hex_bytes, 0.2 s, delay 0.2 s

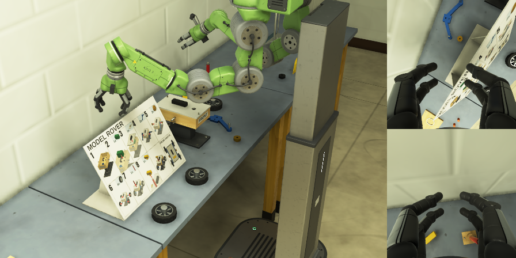R -43 1035 2452, -61 64 46, 60 0 80, 32, tips 18 -24 146, 18 24 147, -18 25 147, -18 -24 146. L -297 980 1724, -18 97 18, 98 19 -6, 55, tips 18 36 146, 18 -36 146, -18 -36 146, -18 36 146. Base. Camera 1293, 0 53 85, 100 0 0

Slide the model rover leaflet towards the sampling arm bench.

7FE8057FB800800800BFB80080080080080080080080080080080080081789E85471A7989E48FE800800800800800800800800800800800800800800800
